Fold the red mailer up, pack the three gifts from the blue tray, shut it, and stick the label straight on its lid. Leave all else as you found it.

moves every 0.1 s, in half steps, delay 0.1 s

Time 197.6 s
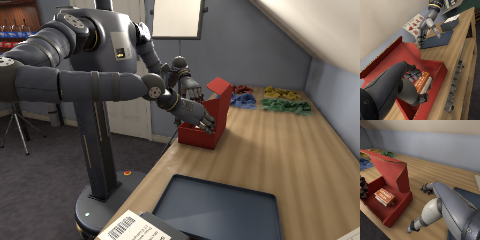C523 R507569411505585553600499492096t515487623i521606624m504606625r487607622l472605602e407522357 L510572474502597477449521583045t515482624i521423625m504423625r487422622l473420609e473570571

R476500526472478502500 L539486592500486517500t500502500i500499500m500499500
R493500539474478498500e530498501 L539490575499482516500
R505502557475478495500e546512507 L540494562499478516500i500498500
R514504585476478490500e563532517 L543496555499474516500
R520508610475476485500e581546529 L549496554499470516500
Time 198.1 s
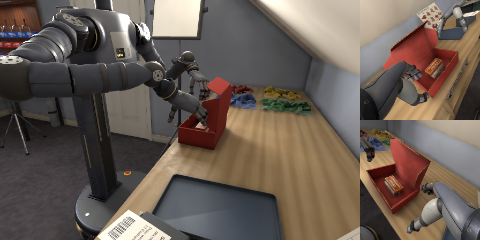C523 R505570423500595531599496512096t515487623i521606624m504606625r487607622l472605602e416524358 L520569494492596474432513572047t515484624i521422625m504422625r487422622l472420609e471563585

R524510631478476481500e594554542 L554496550497466517500
R525512643480476478500e601562559 L554496548495464518500
R524516648481478476500e600566572 L555498542495466518500
R524518641484482477500e593562582 L558496535493468515500
R522518628488484479500 L559498530490470514500
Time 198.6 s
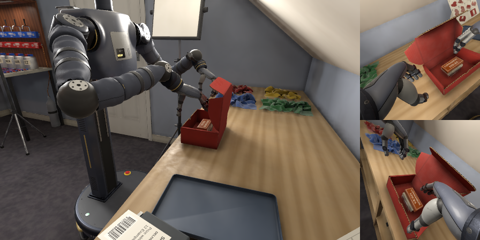C523 R513574463516598513592481535096t515487623i521605624m504606625r487607622l472604602e441540375 L536568507486592465411503545047t515484624i521422625m504422625r487422622l472420609e472562586

R519518608492486481500 L559498523487474513500
R511520580495490486500 L557500512485482510500
R507520549497494492500 L556500503482490510500
R503520522499498496500 L559502491476504511500
R502522506 L566504479470516513500
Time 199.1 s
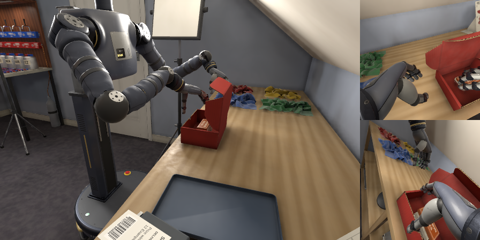C523 R516579478523597511587474542096t515487623i521605624m504606625r487607622l472605602e450548389 L550568508480584450407499536047t515484624i521422625m504422625r487422622l472420609e477563581

R500524500 L572508470465528517500e561492441
R499526498 L573510465464536518500e577482425
R499526498 L563508461466536518500
R501522497 L552508462474532518500
R500522500 L544508462480530516500
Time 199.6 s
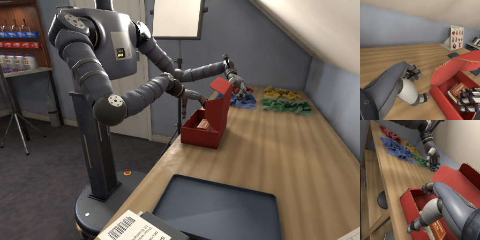C523 R516585478523597511587474542096t515487623i521605624m504606625r487607622l472605602e447551389 L566569498451561438422500562047t515484624i521422625m504422625r487422622l472420609e497556563

R500526500 L536506461483526514500
R500530500 L526506456487520513500
R499520498 L508506451493510507500
L495502450498500501500
L488502447502494499500
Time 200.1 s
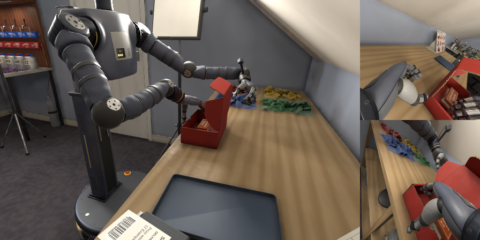C523 R516590478523597511587474542096t515487623i521605624m504606625r487607622l472605602e445553390 L571570485437550440431500573047t515484624i521422625m504422625r487422622l472420609e508546548

L488500447500492500500
L489502456501494502500
L490502471501496502500
L481500496
L470500520500496500500
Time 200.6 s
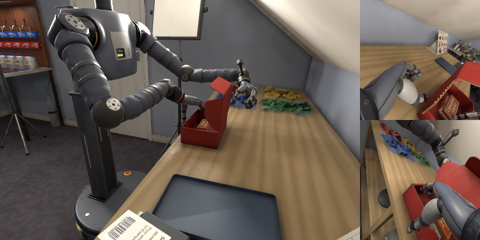C523 R516590478523597511587474542096t515487623i521605624m504606625r487607622l472605602e445553390 L567570478439550438428499570047t515484624i521422625m504422625r487422622l472420609e505552546

L458502534500484500500
L447504532500470500500
L441506524500462500500
L442506508500460500500
L450504491498462501500
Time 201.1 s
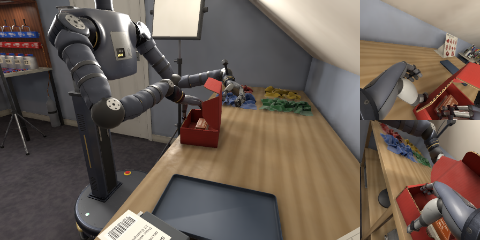C523 R516590478523597511587474542096t515487623i521605624m504606625r487607622l472605602e445553390 L555571483458551425413499549046t515484624i521422625m504422625r487422622l472420609e483568560

R500500500 L460500477497464499500
L474494462499476498500
Rt499503501 L485494450t501502501
L499496442t501503501
Rt499504501 L514498442
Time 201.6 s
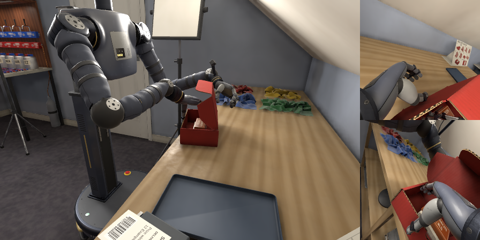C523 R515590478523597511587474542096t515485622i521605624m504606625r487607622l472605602e445553390 L550570473472550418406500533046t515483625i521422625m504422625r487422622l472420609e474573557

L525496449t501503500
Rt500504501 L531498457500500500500
L525502466t500500499
Ri504502500 L514504478
Ri506503500 L483506514
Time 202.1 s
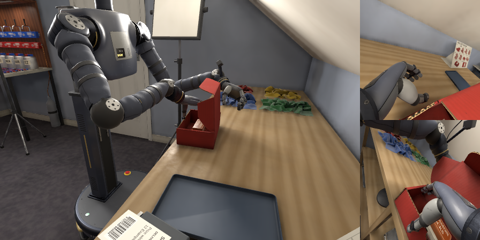C523 R516591477524597510588474540096t516489623i515603624m504606625r487607622l472605602e445554390 L557569465471549418406500534048t515485624i521422625m504422625r487422622l472420609e481571550

Ri507504499 L455506551
Ri506505498 L459506567
Rt498501500i505503499 L483504563
Rt498503500i500503499 L507508549500510500500
Ri499502499 L520508537501520502500t499502501
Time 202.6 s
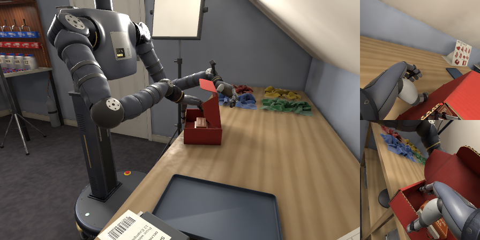C523 R515590478524597511587474541096t516488623i523605625m504606625r487607622l472605602e445554390 L550571479469550419406500535046t516483624i521422625m504422625r487422622l472420609e474572561

Rt499503500 L517502522500516500500
Rt499503501 L507498510
hold
Rt499503501
Rt500502500 L500500500
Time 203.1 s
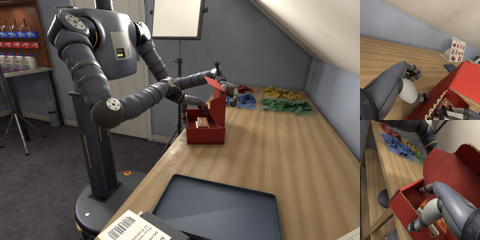C523 R516590478524597511587474542096t515491623i521602626m504606625r487607622l472605602e445553390 L552571482464550421409500542047t514484625i521422625m504422625r487422622l472420609e478570562

Lt501500499
hold
hold
L500500500
R500498500
Rt500501500 Lt500501501
L500500500
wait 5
Lt500501499
Rt500501501
hold
hold
